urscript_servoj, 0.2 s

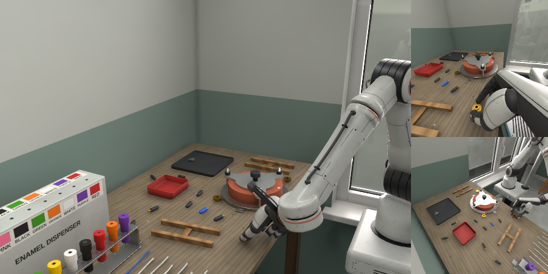R joints -66 20 112 -75 96 159, 435 317 20, 61 1 -79, 5 -100 3, 11, tips 24 43 176, 22 87 179, 9 62 99, -14 59 87, -30 57 79. Torso joints 353. Base. Camera 47 1217 648, 48 -81 -33, -86 -50 -1
servoj([-1.1575, 0.3541, 1.9629, -1.3122, 1.6780, 2.7769])
rq_move(235)
set_thumb([0.024, 0.043, 0.176])
set_index([0.022, 0.087, 0.179])
set_middle([0.009, 0.062, 0.099])
set_ring([-0.014, 0.059, 0.087])
set_little([-0.030, 0.057, 0.079])
set_torso([0.353])
set_base([0.000, 0.000, 0.0000])

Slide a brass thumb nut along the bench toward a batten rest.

servoj([-1.1577, 0.3556, 1.9630, -1.3109, 1.6756, 2.7769])
rq_move(225)
set_thumb([0.023, 0.036, 0.176])
set_index([0.021, 0.094, 0.178])
set_middle([0.009, 0.062, 0.100])
set_ring([-0.015, 0.058, 0.088])
set_base([0.000, 0.000, -0.0001])
